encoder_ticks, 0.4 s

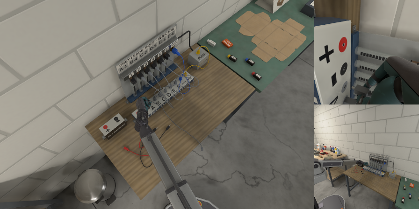R joints 2 74 252 -66 -28 8, 905 -148 871, 25 -80 -54, 96 29 0, 0, tips 17 39 122, 16 63 122, 7 33 70, -8 29 64, -17 31 56. Torso joints 696. Base. Camera 411 50 1949, 38 -20 -90, -50 -87 -2
2073,2888,252,1296,1724,2137,0,17,39,122,16,63,122,7,33,70,-8,29,64,-17,31,56,696,0,0,2048

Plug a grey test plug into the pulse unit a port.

2082,2894,254,1391,1725,2064,0,18,49,118,17,54,120,7,33,69,-8,29,63,-16,31,57,696,0,0,2048
